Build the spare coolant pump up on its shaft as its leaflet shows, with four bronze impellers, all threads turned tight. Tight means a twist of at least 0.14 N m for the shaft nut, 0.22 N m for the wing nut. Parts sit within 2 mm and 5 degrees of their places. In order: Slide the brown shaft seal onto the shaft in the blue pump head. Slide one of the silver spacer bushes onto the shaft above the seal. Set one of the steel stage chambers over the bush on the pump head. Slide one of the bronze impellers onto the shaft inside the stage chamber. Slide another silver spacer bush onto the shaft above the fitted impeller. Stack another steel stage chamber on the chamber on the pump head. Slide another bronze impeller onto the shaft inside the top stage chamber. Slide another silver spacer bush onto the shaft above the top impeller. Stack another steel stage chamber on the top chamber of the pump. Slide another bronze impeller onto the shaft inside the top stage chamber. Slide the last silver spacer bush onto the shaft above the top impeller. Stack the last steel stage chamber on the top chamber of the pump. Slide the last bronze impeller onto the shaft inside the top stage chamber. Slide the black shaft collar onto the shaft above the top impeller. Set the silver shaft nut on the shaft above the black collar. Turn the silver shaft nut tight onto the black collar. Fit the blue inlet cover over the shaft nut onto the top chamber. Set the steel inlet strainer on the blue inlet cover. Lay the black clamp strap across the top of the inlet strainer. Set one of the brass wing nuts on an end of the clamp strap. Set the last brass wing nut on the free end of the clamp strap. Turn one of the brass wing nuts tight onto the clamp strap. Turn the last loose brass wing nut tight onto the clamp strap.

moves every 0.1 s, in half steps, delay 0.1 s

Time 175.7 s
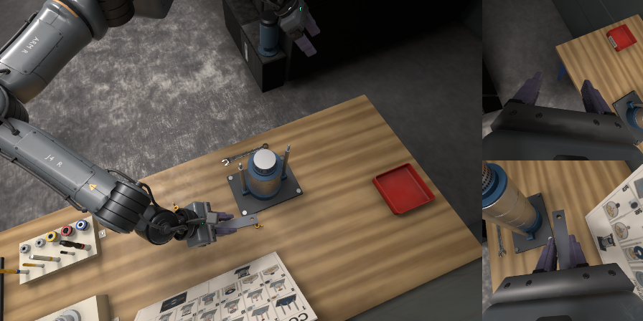C565 R485668284562577515523500403026e383585314 L548646411562577484475500403078e521558484

R549426558500492500500
R549428558500492500500
R551428559502492499500e510506494
R550430562502492499500
R549434563500492500500
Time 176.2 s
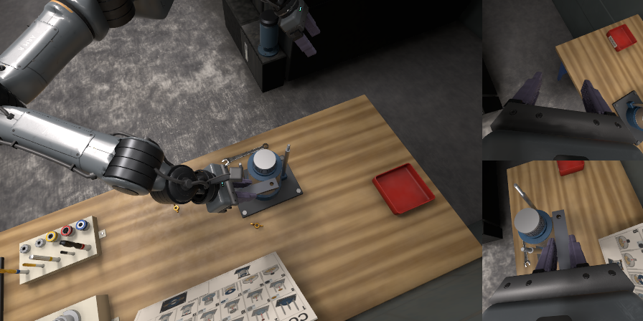C565 R498649301561577519530500405026e386585313 L548647411562577484475500403078e521559484

R546446566500492500500
R537462565502494499500
R527478559502496499500
R518490545
R512500529500498500500
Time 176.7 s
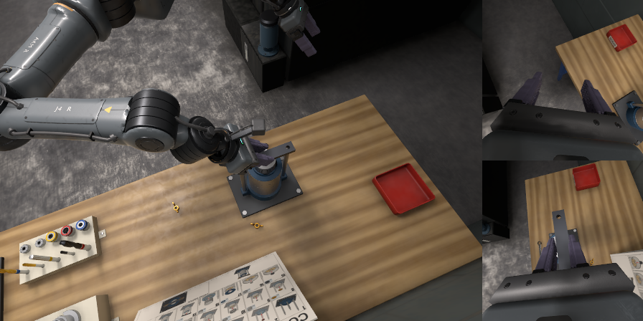C565 R507640316560577522535500406026e391585311 L548646411562577484475500403078e521558484

R506504516
R501504507
R501504502
hold
hold
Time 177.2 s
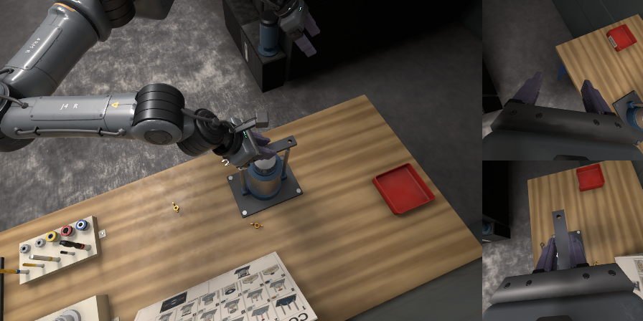C565 R508641319560577523535500406026e392585311 L548646411562577484475500403078e521558484

R499498498
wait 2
R500498500
R500502500
R500508500
R499512498
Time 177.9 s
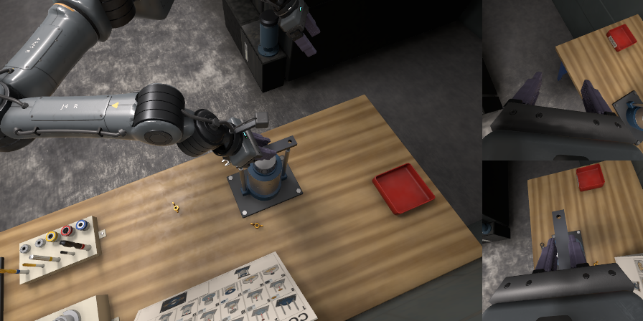C565 R508642319560577523535500406026e392585311 L548646411562577484475500403078e521558484

R499514498
R500518500
R500526500
R500526500
R500518500
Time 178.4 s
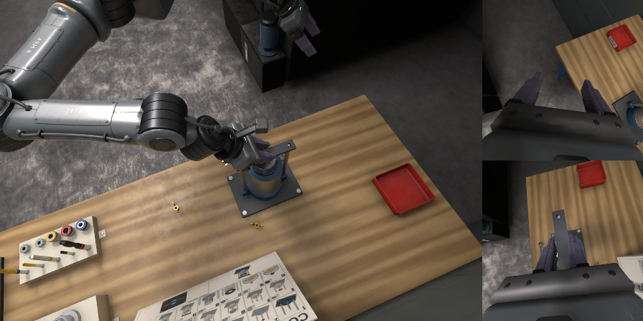C565 R508647319560577523535500406026e392585311 L548646411562577484475500403078e521558484

R499510498
hold
hold
hold
R500500500500500500512
hold
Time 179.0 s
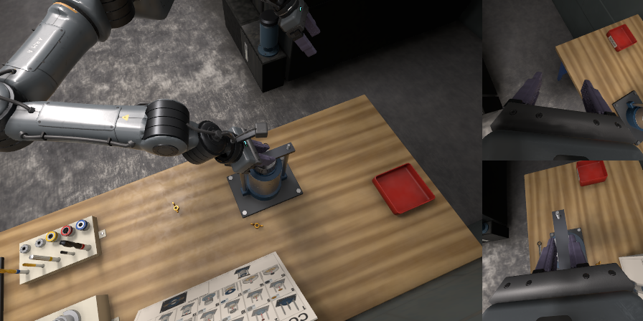C565 R508650319560577523535500406026e392585311 L548646411562577484475500403078e521558484

hold
hold
hold
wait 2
R495492497
R489484496e487506503
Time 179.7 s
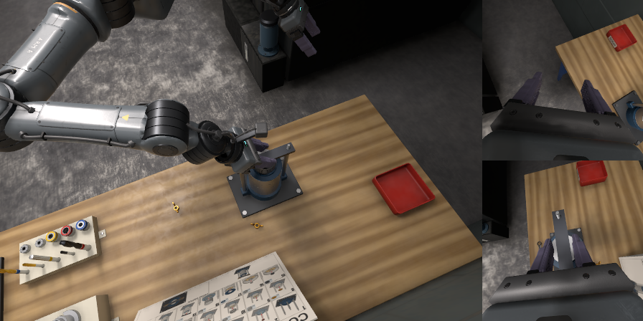C565 R508650319560577523535500406038e392585311 L548646411562577484475500403078e521558484

R485474495
R488464495
R500460500
R515462505
R518470506
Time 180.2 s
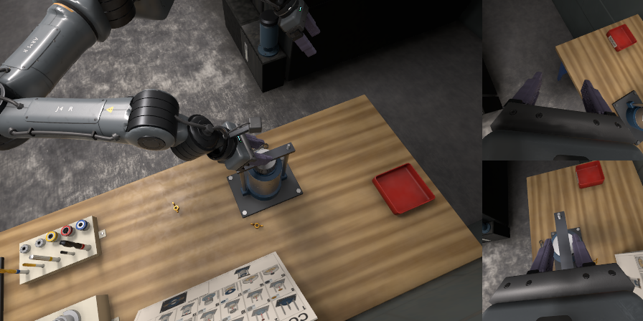C565 R505642318560577523535500406038e389585312 L548646411562577484475500403078e521559484

R511480504
hold
R501498502
hold
hold
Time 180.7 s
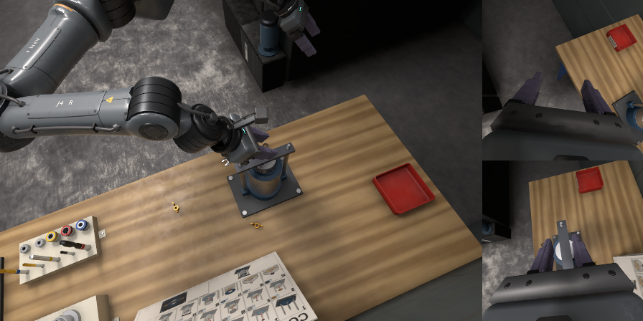C565 R508637319560577523535500406038e392585311 L548646411562577484475500403078e521559484

B500500499
B502503494
B506508484
B510513471
B514518460
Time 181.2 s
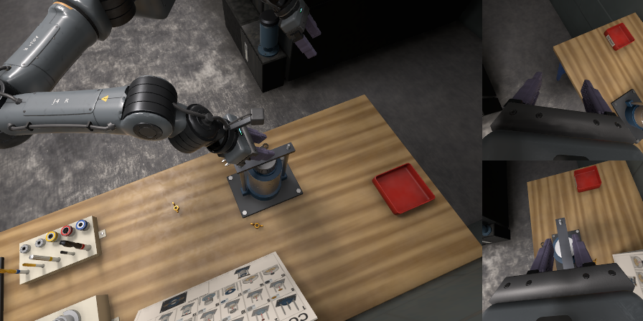C565 R506637318561577521532500405038e390585313 L548646408562577482471500404078e523559483

B517522450
B520526442
R500500500 B523529435
B526531429
B527532426
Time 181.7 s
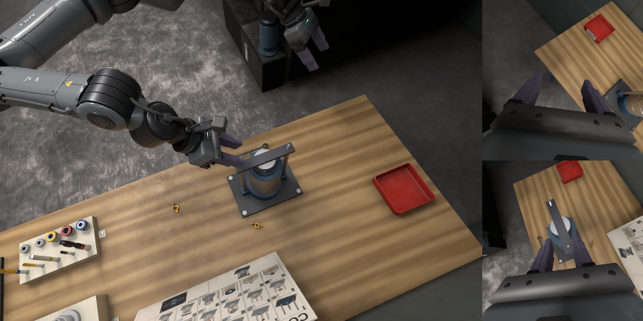C565 R489637314564577507511500401038e376585332 L550646393556577469452500413078e540559472

B527533424
B527533424
B527532426
B525530431
B523528437
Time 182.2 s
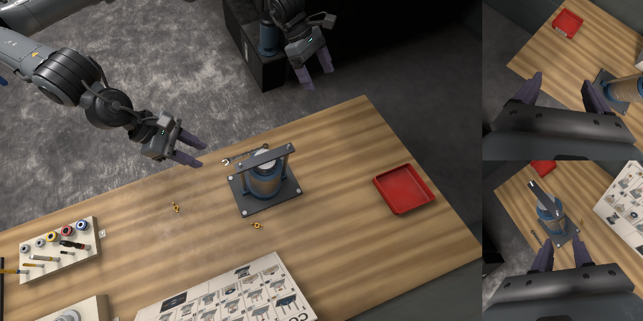C565 R464637315563577487480500402038e361585370 L546646371544577453427500432078e563559447

B520525444
B516521453
B512516463
B509511474
B505506486
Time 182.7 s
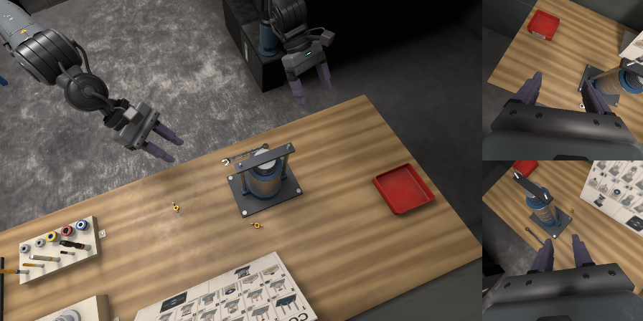C565 R451637318560577477464500407038e359585390 L542646360535577446416500445078e571559432

hold
hold
R495512497500504500495 B500500500
R492530491500510500500
R486554483500518500500
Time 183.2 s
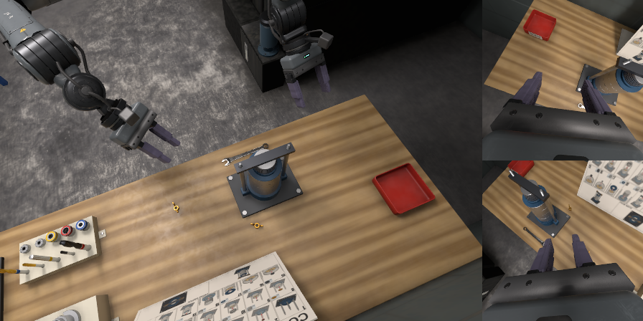C565 R449639318559577475461500408038e358585391 L541646359535577446416500446078e571559431

R476576478500526500500
R471592472499532498500
R468602469499536498500
R467604470500536500500
R467604470498536501500
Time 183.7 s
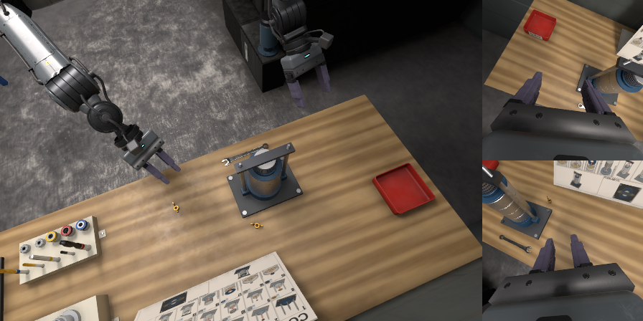C565 R442666310549577459435501424033e359585390 L541646359535577446416500446078e571559431

R468602472498536501500
R468600472500536500500
R474584475500530500500
R479566481498524501500
R484546487498516501500
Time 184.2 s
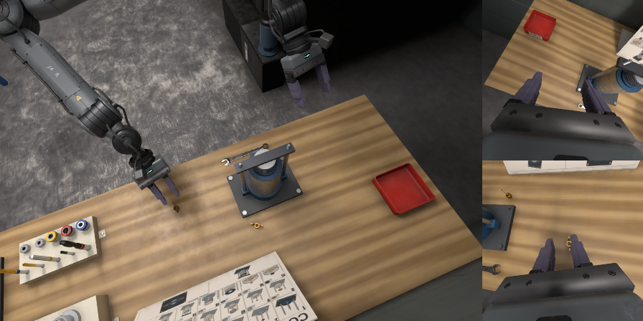C565 R434690303534577446416500446033e365590380 L541646359535577446416500446078e571559431

R491528492500510500500
R496512495
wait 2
R501500502
hold
R505506493
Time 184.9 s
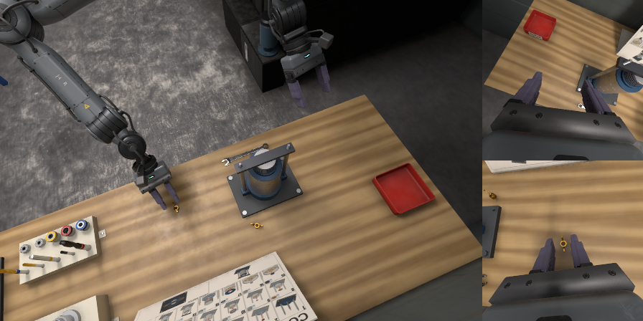C565 R433694302532577444413500450033e367591378 L541646359535577446416500446078e571559431

R510514487500498500500
R512528487
R508538491
R503532495
R502522499
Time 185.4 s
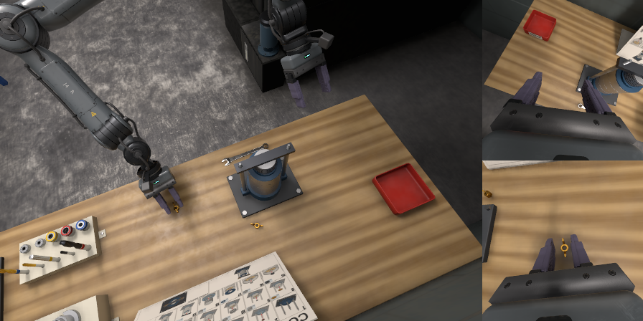C565 R435700299533577445414500449033e371594373 L541646359535577446416500446078e571559431

R500510500
hold
hold
R499500498500498500467
hold
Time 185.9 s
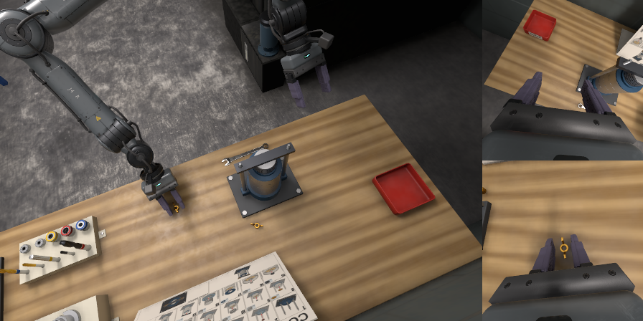C565 R435702299533577445414500449033e372595373 L541646359535577446416500446078e571559431

R500500500
hold
hold
hold
hold
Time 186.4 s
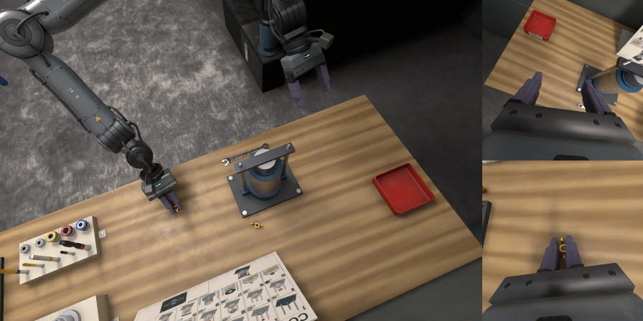C565 R435702299533577445414500449016e372595373 L541646359535577446416500446078e571559431

hold
R500494500
R500482500
R507462502
R522442505500498500500
R539430506500496500500
R557424512500494500500
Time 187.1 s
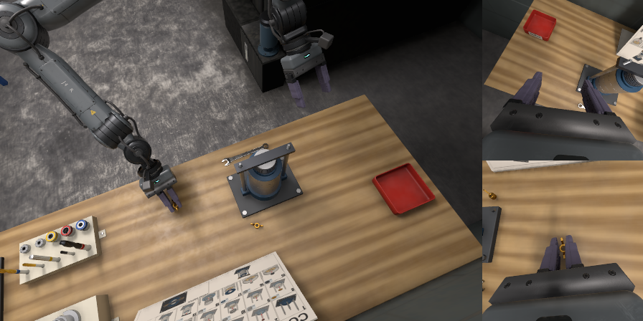C565 R439692300533577445415500448016e368591376 L541646359535577446416500446078e571559431

R567420514500494500500
R570420514500494500500
R570420514500494500500
R570420514500492500500
R571420516500492500500
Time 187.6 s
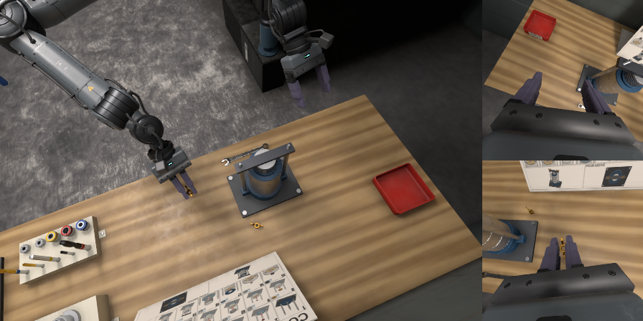C565 R457670304537577447418500443016e370590374 L541646359535577446416500446078e571559431

R571422516500494500500
R571424513502494499500e534490463
R573424514502494499500e539486459
R574428513500494500500e547484457
R571442513500494500500e549484456
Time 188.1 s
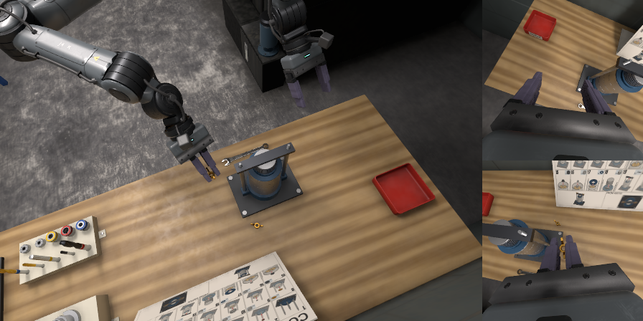C565 R477649308540576450422500438016e379587365 L541646359535577446416500446078e571559431

R563458509500494500500
R551474507
R536486506500498500500
R524496503500498500500
R511504501
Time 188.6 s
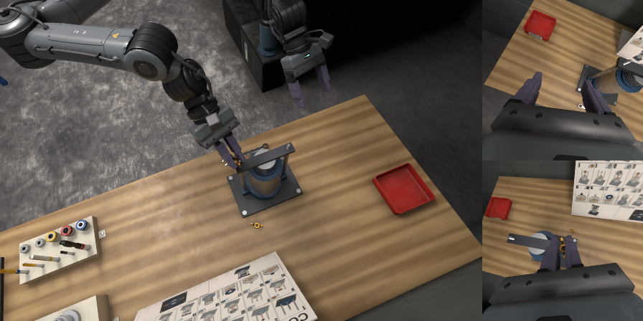C565 R491640310542576451424500435016e389584358 L541646359535577446416500446078e571558431

R503506500
hold
R500502500
hold
hold
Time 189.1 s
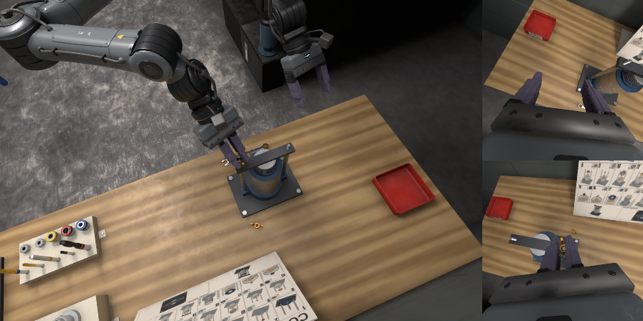C565 R492641311542577451424500435016e389585358 L541646359535577446416500446078e571558431

hold
R500506500
R502512499
R502514499
R501514502
R500514500
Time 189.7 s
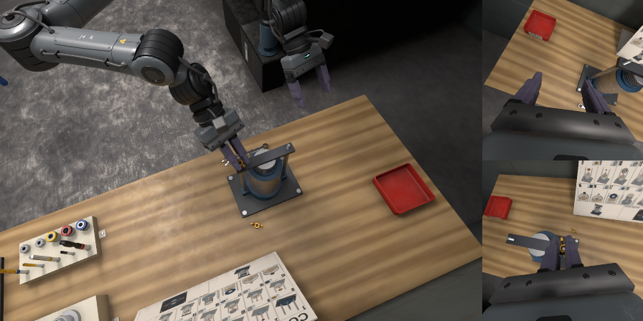C565 R492644310542577451424500435016e390586358 L541646359535577446416500446078e571558431

R500514500
R500508500
hold
hold
R500500500500500500517
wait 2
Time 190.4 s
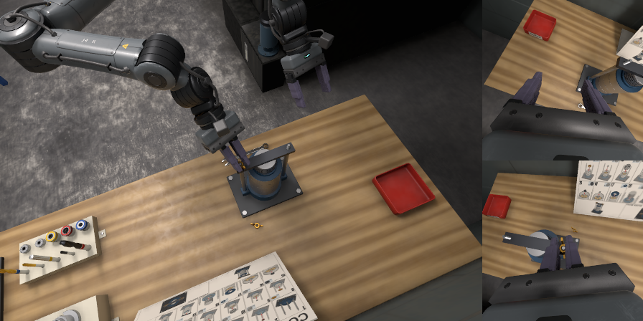C565 R492646310542577451424500435016e389586358 L541646359535577446416500446078e571558431

hold
hold
hold
R497494503
R492486509
R485474513
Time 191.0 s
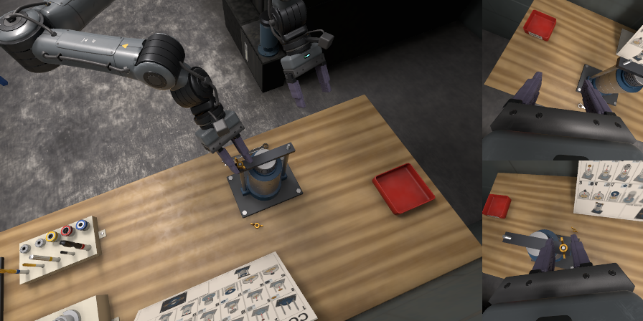C565 R491645311542577451424500435033e389586358 L541646359535577446416500446078e571558431

R477464517
R473468505500496500500
R470480481500492500500
R472506458500486500500
R476538444501480502500
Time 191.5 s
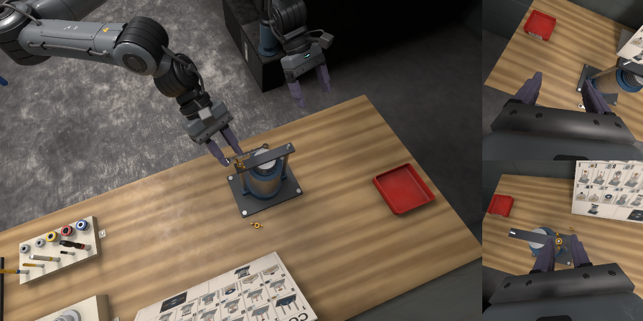C565 R485638311544576452426500432033e383585362 L541646359535577446416500446078e571558431

R486564444500478500500
R498582449500478500500
R508592457500478500500
R514596461499478498500e530516477
R522598468499480498500e543518471
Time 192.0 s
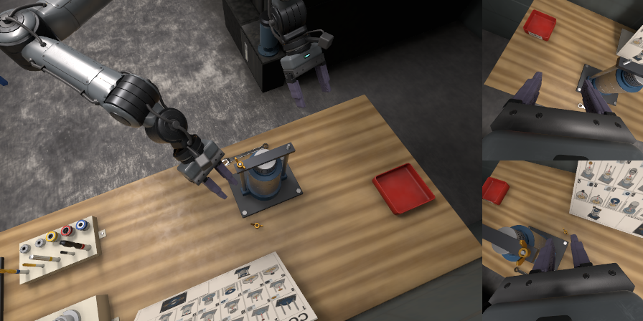C565 R484658296553577464443500418033e386590360 L541646359535577446416500446078e571559431

R531594468500482500500e552530471
R536594472500482500500e561536469
R542592475499484498500
R540580482500488500500
R535564486500490500500
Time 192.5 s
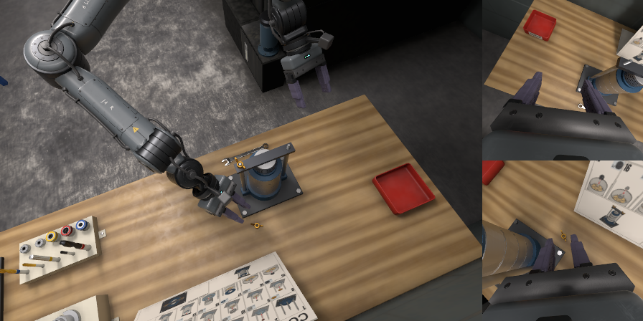C565 R492684288558577473458500409033e402599352 L541646359535577446416500446078e571558431

R528548489500492500500
R518532493500496500500
R510516497
hold
hold
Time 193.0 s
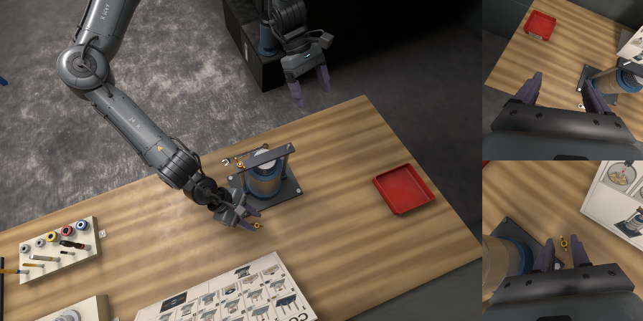C565 R498694286560577476463500407033e410604351 L541646359535577446416500446078e571558431

hold
R509504498500498500500
R516514494
R518528493498498501500
R512538495
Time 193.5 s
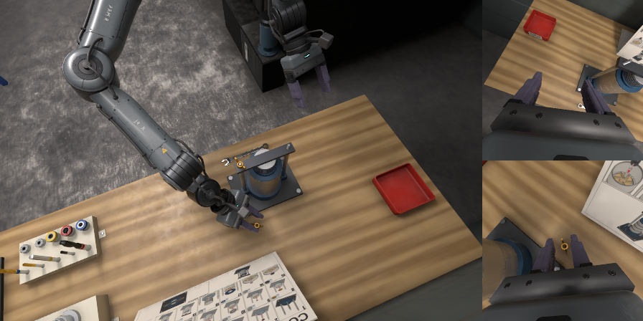C565 R501697285560577477464500407033e414606350 L541646359535577446416500446078e571558431

R507534499
R503522500
R499510498
hold
R500500500
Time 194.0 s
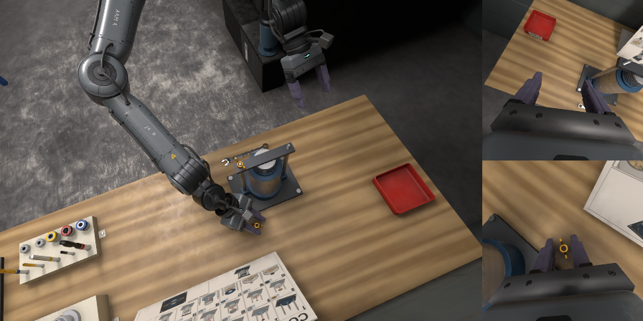C565 R501702285560577476464500407033e417609350 L541646359535577446416500446078e571558431

hold
R500500500500500500467
hold
hold
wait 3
R500496500
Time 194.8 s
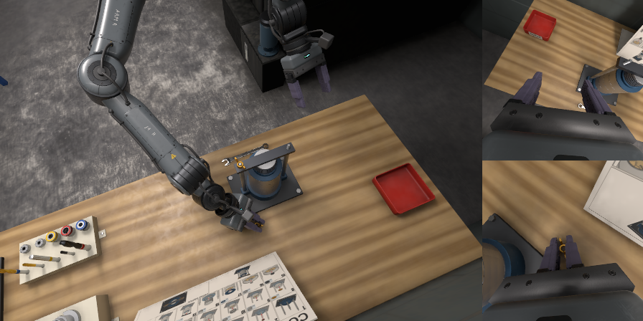C565 R501702285560577476464500407016e417609350 L541646359535577446416500446078e571558431

R502486499
R503472497
R510448497
R520428493502502499500
R535414491502504499500
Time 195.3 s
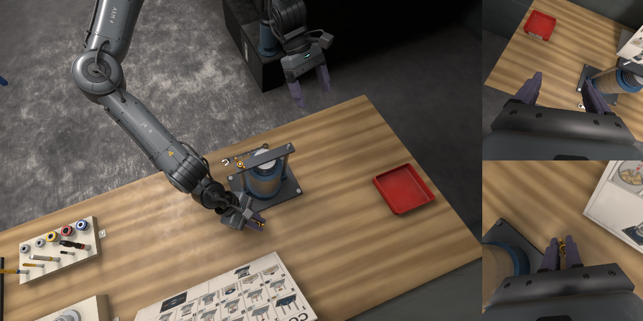C565 R502696284560577476464499407016e415606350 L541646359535577446416500446078e571558431

R544408494500506500500
R549406502500510500500
R551410514500512500500
R547412531500514500500e503460495
R542418546501516502500
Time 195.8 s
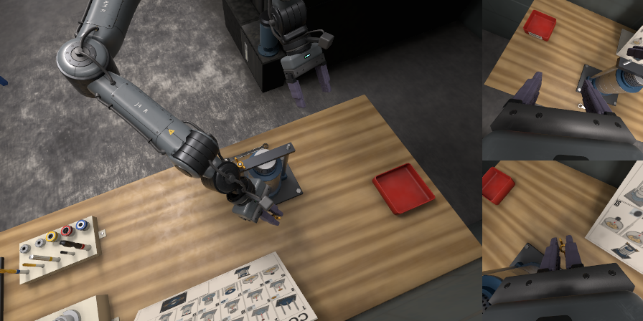C565 R514671285558576472457500410016e416596348 L541646359535577446416500446078e571558431

R532426559501518502500
R526430570500520500500
R517436578500520500500
R510442583500518500500
R506450581500516500500
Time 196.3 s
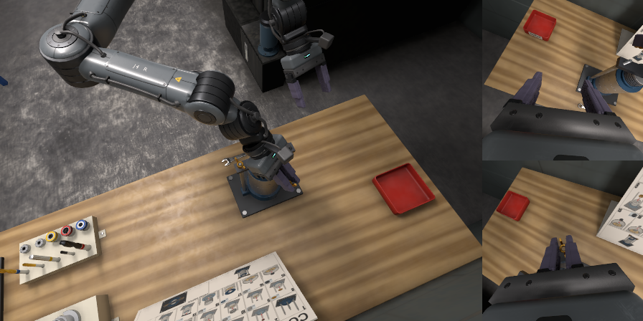C565 R522649304551576461440500420016e414586348 L541646359535577446416500446078e571559431

R503460574501516502500
R504472560501512502500
R504482544500508500500
R502494530502506499500
R501502517e509490498
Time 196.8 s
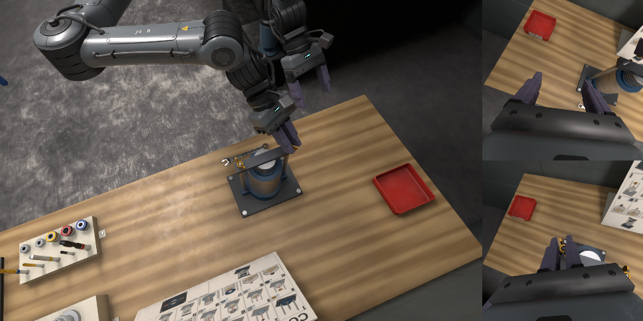C565 R523640321547576455431500428016e417583347 L541646359535577446416500446078e571559431

R501506507e506490498
R500504503e503498497
R500502500500500500500e502504499
R500502500
hold
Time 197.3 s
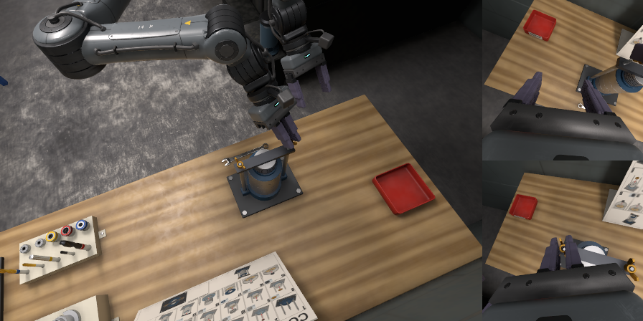C565 R523641322546577455430500428016e417582347 L541646359535577446416500446078e571559431

hold
R500506500
R500512500
R500516500
R500516500
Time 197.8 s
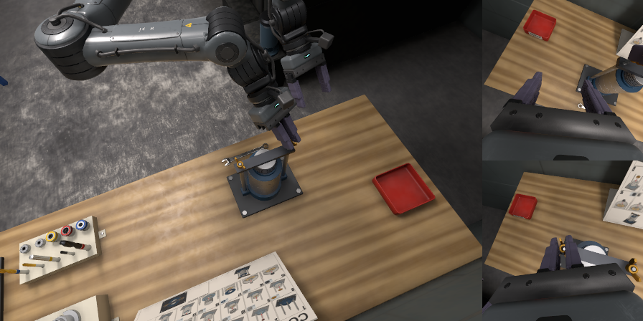C565 R523642322546577455430500428016e417583347 L541646359535577446416500446078e571559431

R500514500
R500512500
R500508500
hold
hold
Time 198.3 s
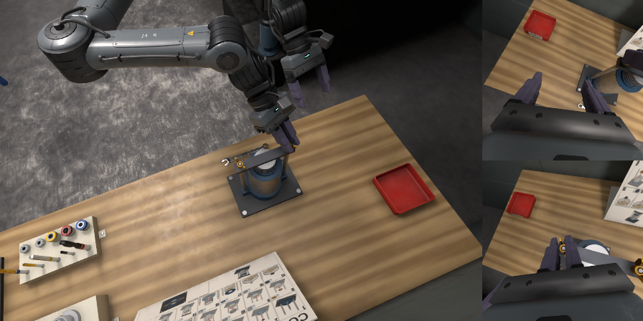C565 R523646322546577455430500428016e417584347 L541646359535577446416500446078e571559431

R500500500500500500532
hold
hold
hold
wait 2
R498498501
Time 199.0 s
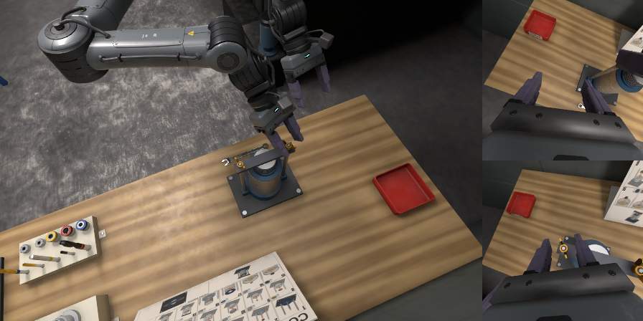C565 R523646322546577455430500428048e417584347 L541646359535577446416500446078e571559431

R494490505
R488482510497498503500
R485478513492486509500
R483480511483470517500
R482484507472452529500
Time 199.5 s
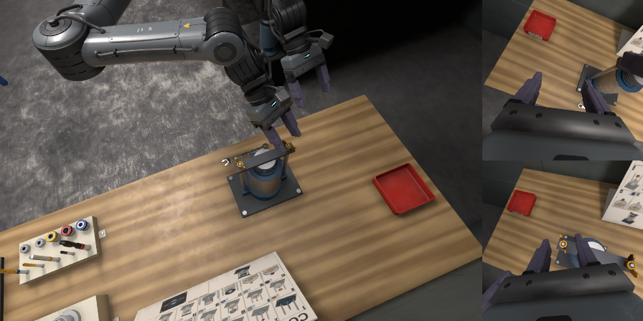C565 R521643324546577455434496425048e415583347 L541646359535577446416500446078e571559431

R483492504464434541500
R484496500461422549500
R483500496462416554500e501478502
R485504492474414559500e517470499
R485506489488416563500e543464495
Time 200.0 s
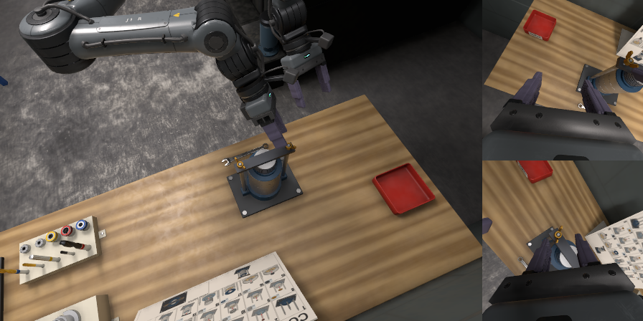C565 R515640325542581460509452413048e414577348 L541646359535577446416500446078e571558431

R488508492507426560500e566458494
R488508495518440555500e584438499
R489508496525452547500e592424509
R490508498525464539500e595430516
R493512498522474529500e581452518
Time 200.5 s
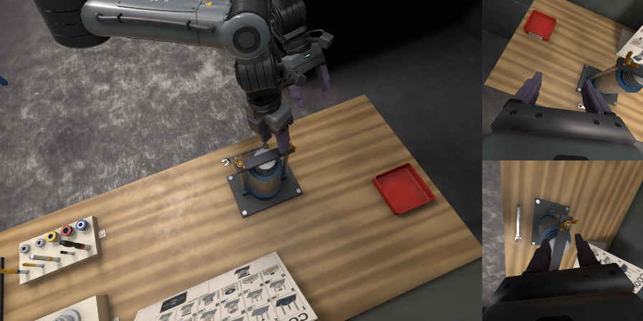C565 R512643323512599488575483436048e436560349 L541646359535577446416500446078e571558431

R494514500517482520500e563472515
R497518500511490509500e538490507
R499518498504496505500e517496504
R498512501
hold
